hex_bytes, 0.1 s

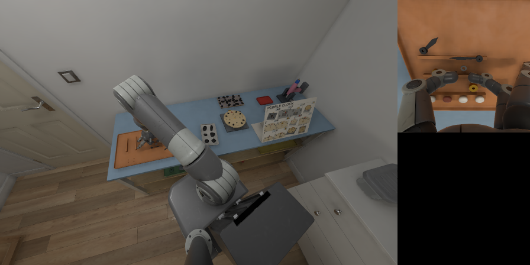R -339 904 506, 0 100 0, -98 0 -20, 19, tips 0 -24 157, 30 123 158, 0 19 158, -30 122 160. Base. Head -34 57. Camera 939, 0 83 55, 100 0 0

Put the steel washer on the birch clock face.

7FF801851800800800EF4800800800800800800800800800800800800800800800800800
